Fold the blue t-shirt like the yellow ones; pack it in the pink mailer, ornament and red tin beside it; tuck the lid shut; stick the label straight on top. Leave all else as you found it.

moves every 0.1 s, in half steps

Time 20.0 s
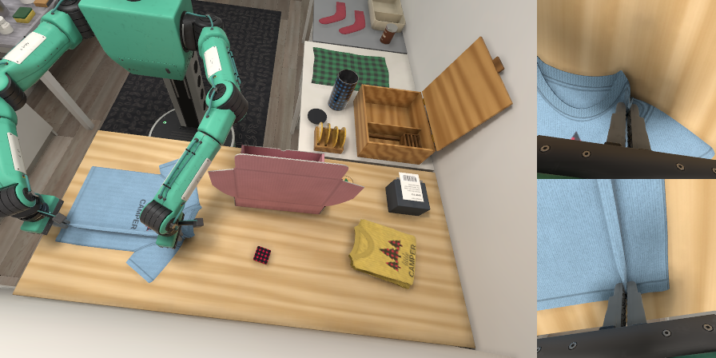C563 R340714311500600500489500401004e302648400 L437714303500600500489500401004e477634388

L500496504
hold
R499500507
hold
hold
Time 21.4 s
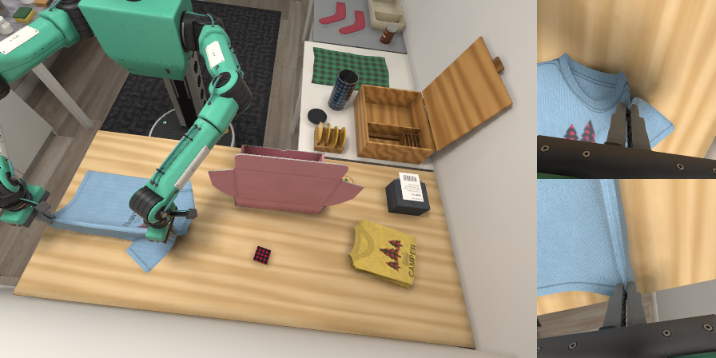C563 R336699311499600490489490401004e295639403 L434699302499600491489491401004e480625390

R496442500487500501500 L497440497487500501500
R497442497487500501500 L497442497487500501500
R497442497487500501500 L497442497487500501500
R497440497487500501500 L498440496487500500500e476492496
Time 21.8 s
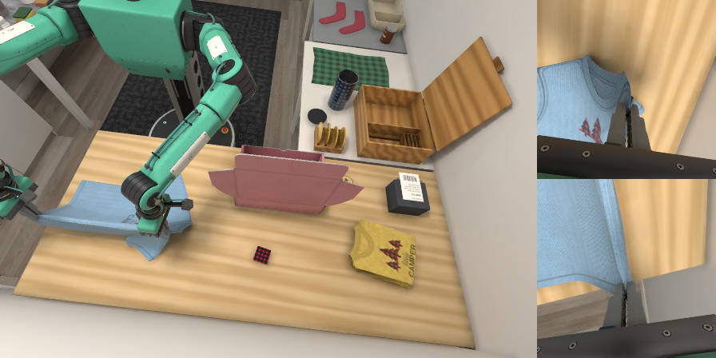C563 R335686310498598481489481402004e291632406 L433686300498598481489481402004e483619393

R497440497485500500500 L498440496485500500500e476488496
R497442497485500500500 L497440495486500502500
R498442496486500502500 L498440496486500502500
R500442496487500501500 L500440496487500501500
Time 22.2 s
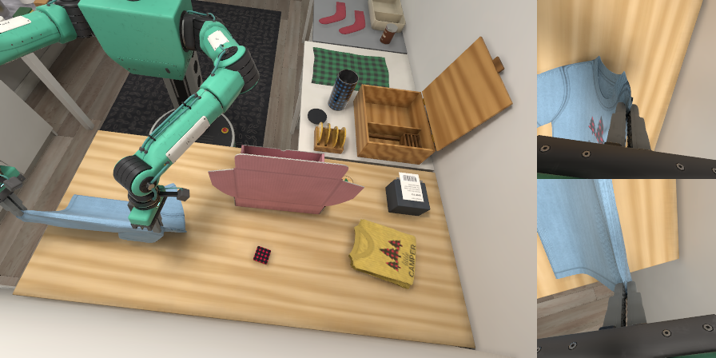C563 R335673308497596471489471405004e289626408 L432673299496596471489471405004e485612397

R499440498487500501500 L500440496487500500500
R497442499487500501500 L498440496487500501500
R497440499487500501500 L497440499489500501500e470494492
R499440498489500501500 L500440500489498501500
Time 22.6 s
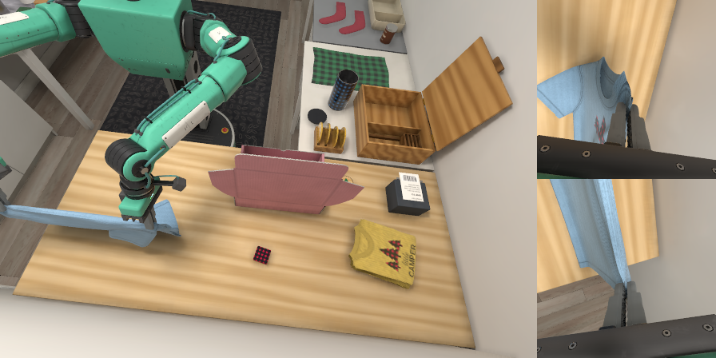C563 R335660307496593462490462408004e288620410 L432660297496593463489463408004e486606399

R500440500491500500500 L499440498489500501500
R500442500492500502500 L499440498489500501500
R499440498490500502500 L500442500492500502500
R498440501492500502500 L500440500492500502500
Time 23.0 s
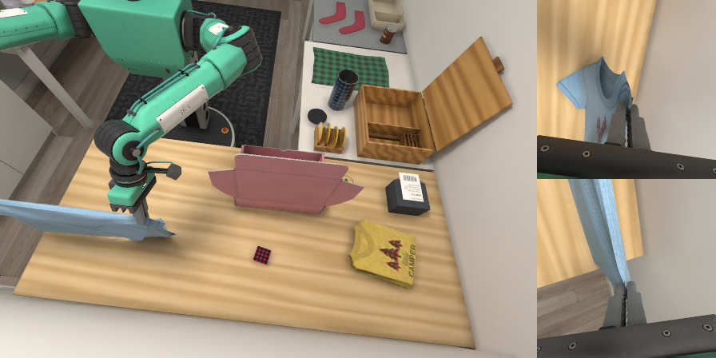C563 R335647306495590456490456411004e289615412 L432647296495590457490456411004e486602402

R499440503492500502500 L500440500491500500500e461496487
R501444502492500502500 L499442503491500500500
R501448502494500501500 L499446503494500501500
R501456502496500500500 L501456502496500500500
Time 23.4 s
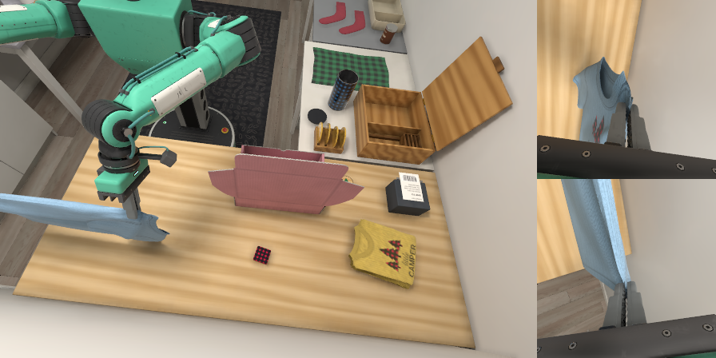C563 R335634305494588452491452413004e291609413 L432634296495587452490452413004e485597404

R499468503496500500500 L501468502
R497478503 L499478503497500499500
hold
R500498504 L500496504
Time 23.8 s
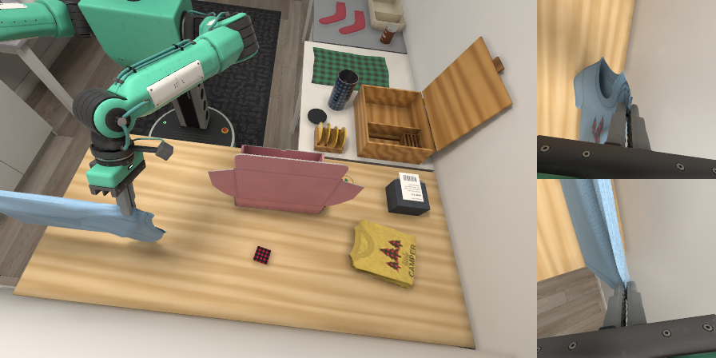C563 R334629305494587450491450414004e292607414 L432629295495587451490450414004e484596405

hold
hold
hold
hold
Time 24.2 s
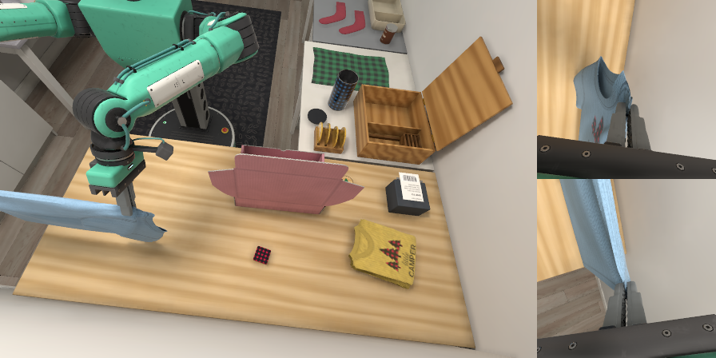C563 R335629305494587450491450414004e292607414 L432629295495587451490450414004e484596405

hold
R501502506 L501502506
hold
hold
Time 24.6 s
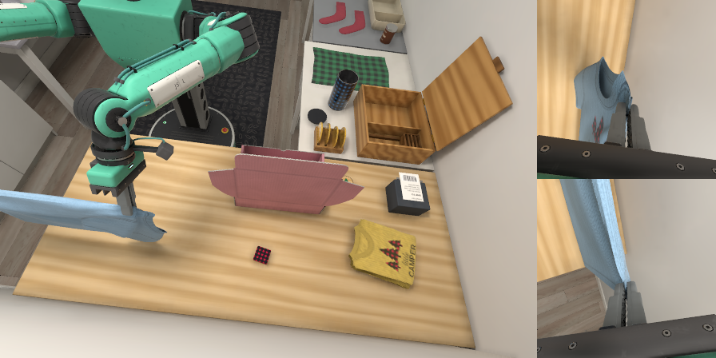C563 R335629305494587450491450414004e292607414 L432629296495587450490450414004e484596405

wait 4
R500506509 L501504511
R500512515 L500510515
R499516522 L503516521
R502522528 L504522527e495514489
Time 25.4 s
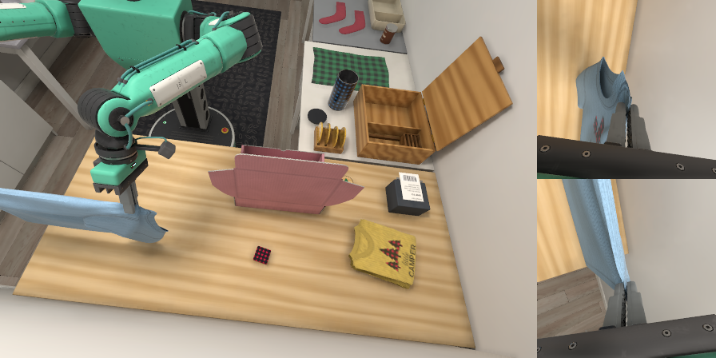C563 R335631307494587450491450414004e289608415 L432631298495587450490450414004e487596406

R503528534 L503528534
R502532539e489518496 L502530539
R502534539e490518498 L503532540501500502500
R505532540 L505532540
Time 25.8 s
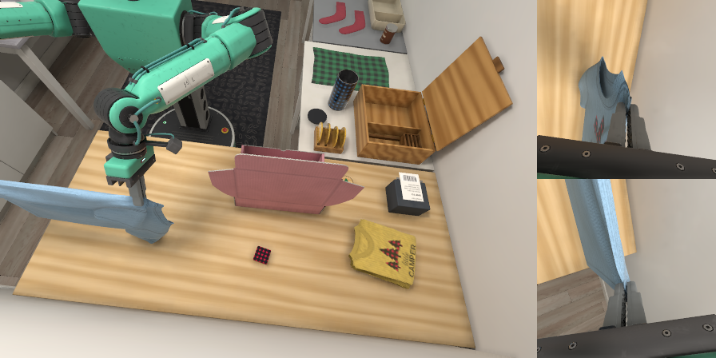C563 R335638314494586450491450414004e282609418 L433638305495587450490450414004e494595410

R503534540 L505534540
R502534539 L504534538
R502534537 L504534538
R504534538 L502534539
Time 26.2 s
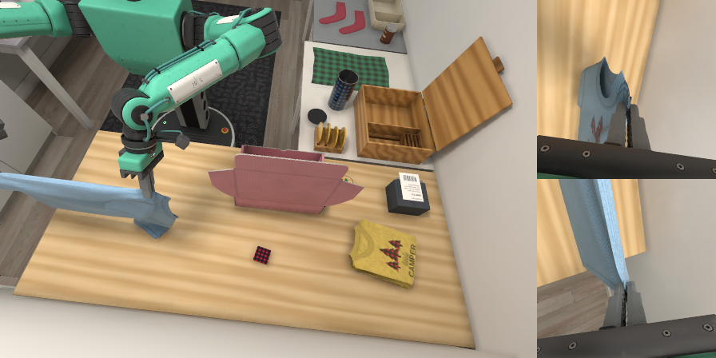C563 R336645322494586450491450414004e276611420 L434645312494587450490450414004e500597413

R505534540 L505534540e500512491
R503534540 L505532540
R502534539 L505532540
R504534538 L502534539
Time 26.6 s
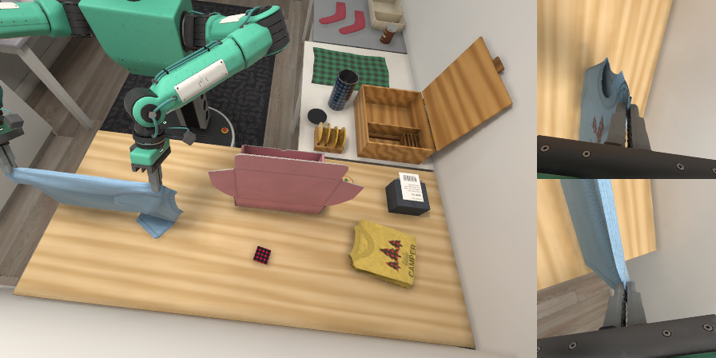C563 R337653330494586450491450414004e271613423 L435652320494587450490450414004e505597416

R502534537 L503534536
R502534539 L504534538
R502536539 L505534540
R504534538 L504534538e509536481
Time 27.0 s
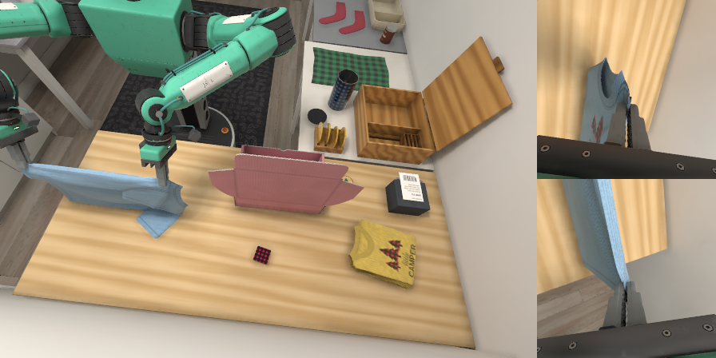C563 R338660337494586450491450414004e267616425 L436660328494587450490450414004e510599418

R504534538 L504534538e509536481
R504534538 L504536538
R504534538 L502534539
R502534539 L502534539
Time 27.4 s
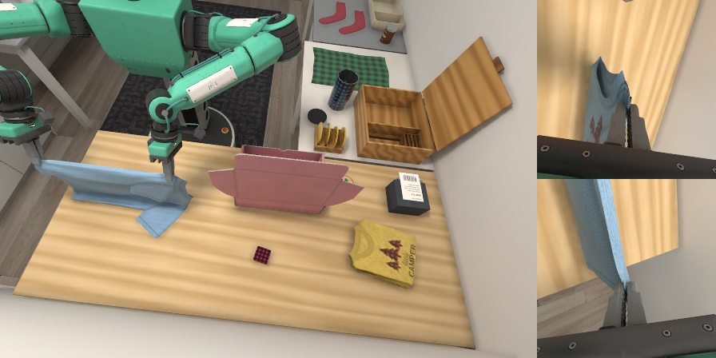C563 R339667345494586450491450414004e264618427 L436667335494587450490450414004e515604419

R502536537 L504534538e504530485
R503534536 L504534538e507540481
R504534538 L504534538e505536482
R502534539 L504534538e500524487
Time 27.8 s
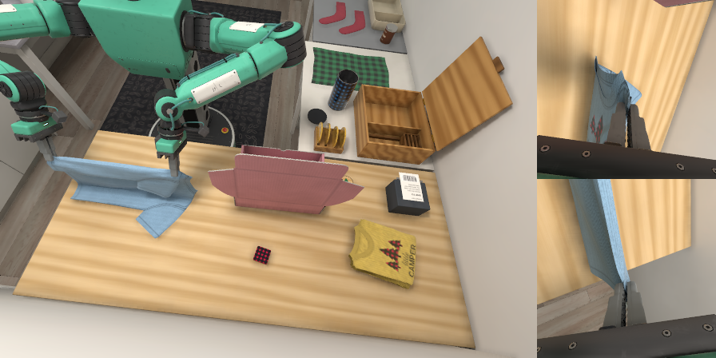C563 R340675352494586450491450414004e262621428 L437674343494587450490450414004e520610420

R502534539e499516494 L504534538e499520487
R502534539 L502534539502500499500e504532485
R504534538502500499500 L504534538e505542482
R504536538 L504536538
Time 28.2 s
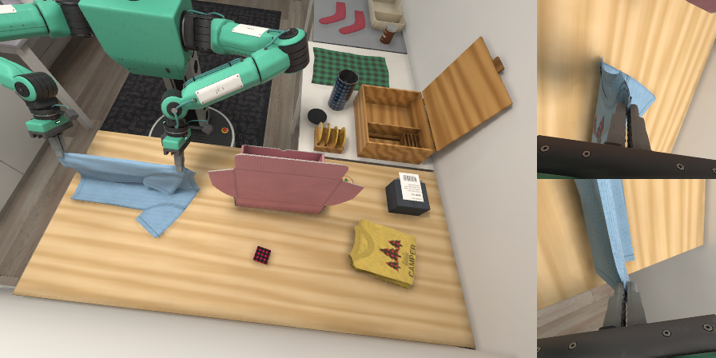C563 R341682360494587450491450414004e260623429 L438682350495587451490451414004e523615421

R504534538 L502534539502500499500
R502534539502500499500 L502534539
R502534539 L504534538502500499500e500532487
R502536539503500501500 L504534538503500501500e506540489
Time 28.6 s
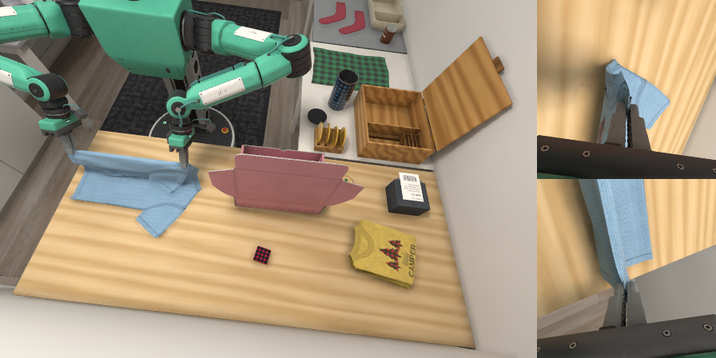C563 R341690368495587451490451413004e258626429 L439689358495587452490451413004e526620422

R504534538503500501500 L504534538503500501500
R504534538 L504534538
R502536539502500499500 L502534539502500499500
R502536539 L503536540e499528489
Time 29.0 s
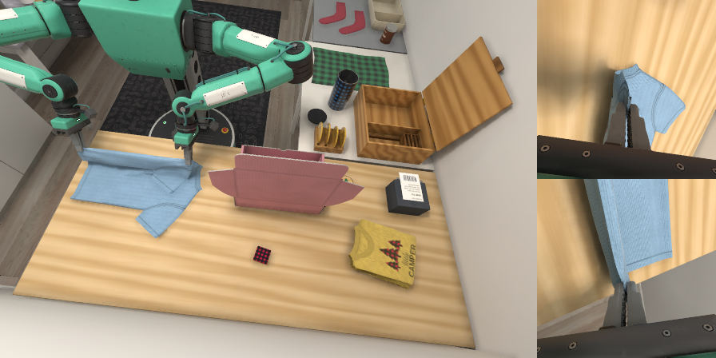C563 R342697376495588453491453412004e257630429 L440696366495588453490453412004e529626423

R503534536503500501500 L504536538502500499500e501540488
R503536536504500500500 L504536538504500500500e499536489
R503536536e505520491 L504536538
R503536540504500498500e507520492 L502534539502500499500
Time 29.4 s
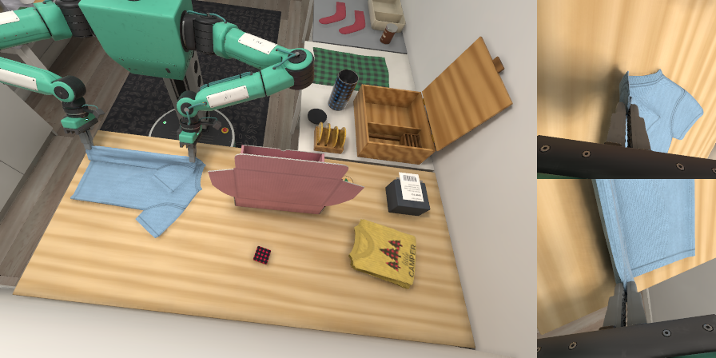C563 R343705383495589455490454412004e257633428 L441704373495589455490455411004e531632424

R503532540 L503532540504500498500e498528490
R503530540504500500500 L503532540e498532490
R504524538 L503526536502500499500e501532493
R504522533 L504520533502500499500e503536497
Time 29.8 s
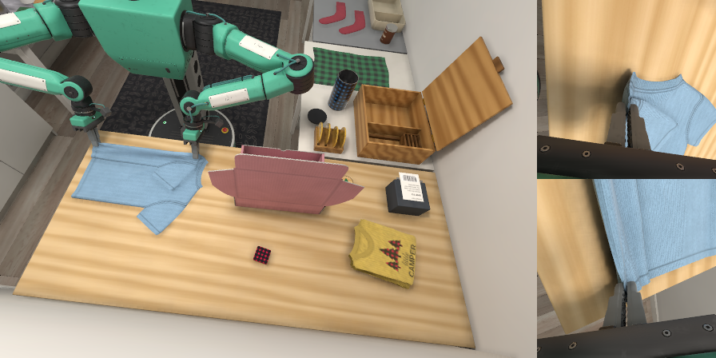C563 R344711391495590457490457410004e258636427 L442710381496590457490457411004e533638425

R503516525502500499500 L502514528e500534496
R502510519 L500510520502500499500e499528494
R500506513 L501506511
hold
